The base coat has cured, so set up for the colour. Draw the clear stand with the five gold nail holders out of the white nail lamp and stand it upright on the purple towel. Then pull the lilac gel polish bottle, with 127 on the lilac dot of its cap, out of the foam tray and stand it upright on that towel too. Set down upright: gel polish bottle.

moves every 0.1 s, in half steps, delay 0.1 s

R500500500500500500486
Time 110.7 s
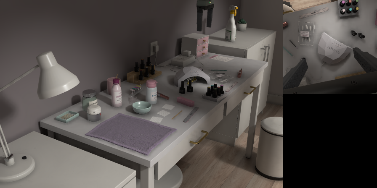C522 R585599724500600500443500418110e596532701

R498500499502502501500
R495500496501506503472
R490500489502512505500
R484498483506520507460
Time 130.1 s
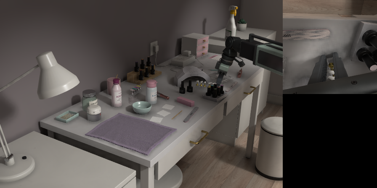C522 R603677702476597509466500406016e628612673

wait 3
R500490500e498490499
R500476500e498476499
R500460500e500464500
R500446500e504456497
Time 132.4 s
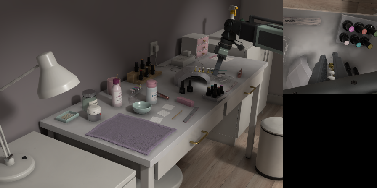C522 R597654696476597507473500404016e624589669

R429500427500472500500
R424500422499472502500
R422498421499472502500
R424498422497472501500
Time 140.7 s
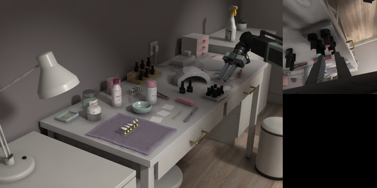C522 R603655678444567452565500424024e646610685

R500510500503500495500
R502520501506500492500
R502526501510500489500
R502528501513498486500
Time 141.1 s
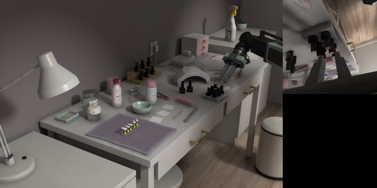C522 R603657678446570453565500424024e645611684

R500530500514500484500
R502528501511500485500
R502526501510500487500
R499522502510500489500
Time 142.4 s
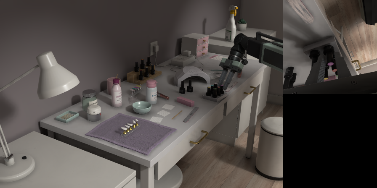C522 R604667678459584465566500424024e638611677

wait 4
R500498500
R502496501497500501500
R502494501
R502494501498500504500
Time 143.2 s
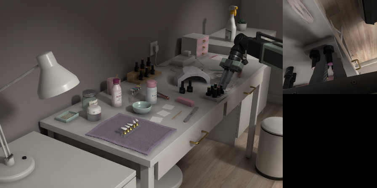C522 R604667678459584464566500424014e638611678

hold
R500498500499500502500
R500496500497500501500
R502494501496500503500
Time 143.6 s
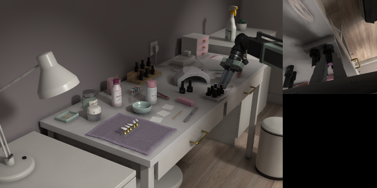C522 R604666678458583464566500424014e639611678

hold
R502496501499500502500
R500496500499500502500
R502496501498500504500
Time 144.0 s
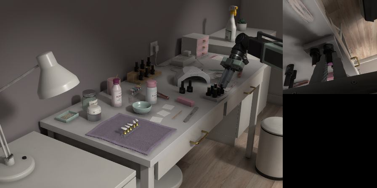C522 R604665678456582462566500424014e640611679

R502496501
R502496501497500501500
R500496500497500501500
R499496502
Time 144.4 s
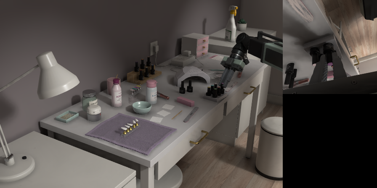C522 R605665678455581461566500424014e641611680

R499496502498500504500
R500494500
hold
R502496501497500501500
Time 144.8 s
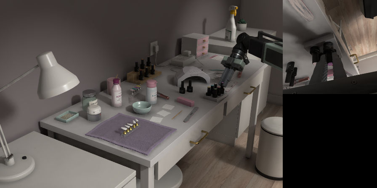C522 R605664678454579460566501424014e641611681

R502494501496500503500
R502492501496500503500
R502492501496500503500
R501492503498500504500
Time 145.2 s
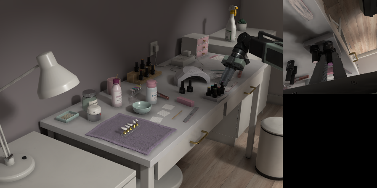C522 R605663679452578459566500424014e642611682

R502494501498500504500
R500498500
hold
hold
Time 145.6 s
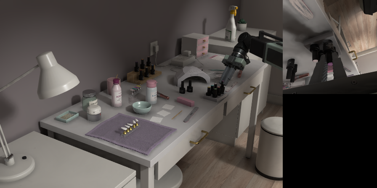C522 R605662679451576458566500424014e643611683

R502492501496500503500
R504484502494500508500
R506470505489500515500
R506456505483502518500
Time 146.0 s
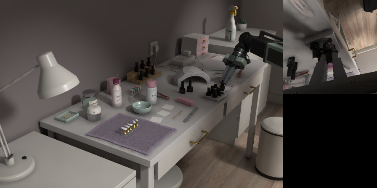C522 R605660679448573456565500424014e645611684

R505446504480506524500
R498444495480510524500
R472456465485504517500
R444474436490496511500
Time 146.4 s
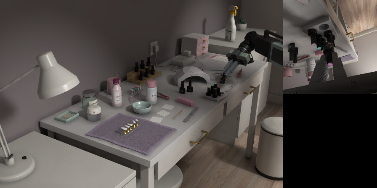C522 R605649679436558450562500421014e652611688

R427486421496492505500
R425494420499494502500
R426498419
R426500419
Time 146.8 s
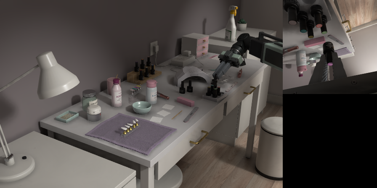C522 R590647662436554445565500424014e641611677

R426500419
R427502419
R427508419504500497500
R427514419504500495500
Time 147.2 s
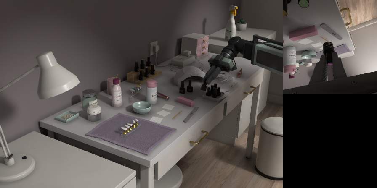C522 R575647645437555446565500424014e629611661

R427518421505500494500
R428520422506500492500
R428520422508500493500
R428520422508500493500
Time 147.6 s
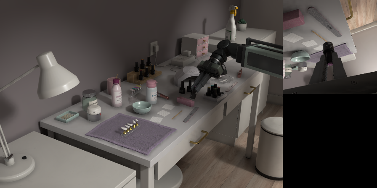C522 R559651629440561448566500424014e615611645

R428520422508498493500
R428520422508498493500
R427518421508500493500
R428518422508502493500
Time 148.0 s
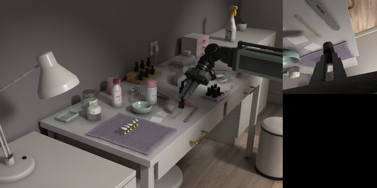C522 R544655612444567451566500425014e601611629

R428518424508502493500
R428518424506502492500
R428518422506502492500
R428518422508500493500
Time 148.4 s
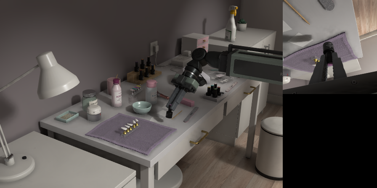C522 R529659595448573455565500424014e586611614

R428518424509500491500
R432520428509500491500
R450522446511500490500
R469522468512500488500
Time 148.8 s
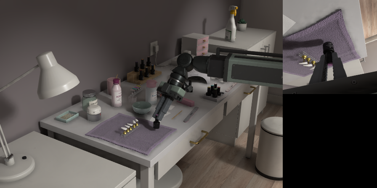C522 R514663580454579460565500424014e570611599

R484518486510500489500
R494512495506500492500
R498506499
hold
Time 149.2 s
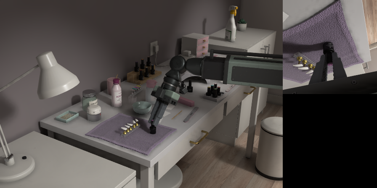C522 R511667577459584464565500424014e562611592

R500500500
hold
R500500500500500500524
hold
hold
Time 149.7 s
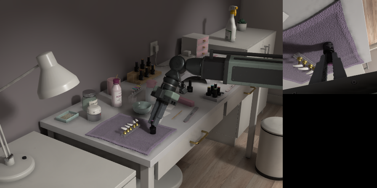C522 R511667577459584465565500424014e562611592

hold
R502498501
R508494506498500504500
R516488514494500508500
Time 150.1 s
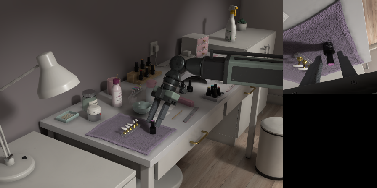C522 R511667577459584464566500424038e562611592

R528476524490500513500
R537468533485500517500
R542462537484500519500
R541462535483500516500
